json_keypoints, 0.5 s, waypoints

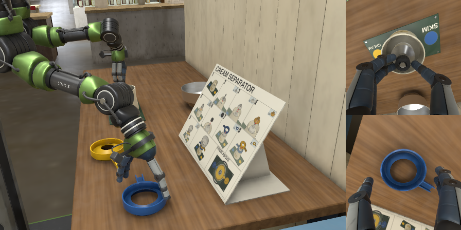R 368 -511 60, 0 0 -100, -58 81 0, 126, tips 0 -76 145, 12 74 147, -12 74 146. L 436 177 145, 0 -1 -100, 47 88 -1, 31, tips 0 26 145, 12 -23 146, -12 -22 147. Base. Camera 244 -1206 545, 27 88 -39, 95 -31 -4
{"right": {"points": [368.2, -511.4, 180.3, 411.0, -570.1, 60.0, 325.7, -451.5, 60.5], "thumb": [0.0, -75.5, 145.4], "index": [11.5, 74.3, 146.8], "middle": [-11.5, 74.1, 146.4]}, "left": {"points": [435.6, 177.8, 264.7, 447.7, 199.6, 144.5, 423.7, 154.3, 144.8], "thumb": [0.0, 25.7, 145.2], "index": [11.5, -23.3, 146.4], "middle": [-11.5, -22.1, 146.6]}, "base": [0.0, 0.0, 0.000]}

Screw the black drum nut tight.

{"right": {"points": [367.7, -511.6, 179.7, 410.5, -570.2, 59.4, 324.8, -451.9, 60.0], "thumb": [0.0, -74.7, 144.9], "index": [11.5, 73.7, 146.1], "middle": [-11.5, 74.0, 146.4]}, "left": {"points": [436.3, 176.4, 264.8, 436.9, 191.9, 144.8, 436.3, 161.1, 144.8], "thumb": [0.0, 18.2, 144.0], "index": [11.5, -16.3, 145.4], "middle": [-11.5, -15.7, 145.5]}, "base": [0.3, 0.3, 0.000]}
